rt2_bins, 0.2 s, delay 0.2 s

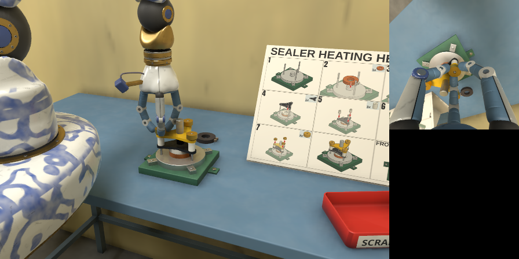R 355 -110 103, -1 0 -100, 88 48 -1, 20, tips 0 -17 146, 18 7 147, -15 7 146. Base. Camera -280 -458 404, 85 35 -39, 38 -92 0

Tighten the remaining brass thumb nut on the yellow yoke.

0 128 128 128 128 128 128 210 128 127 128 128 128 128 128 129 128 128 128 128
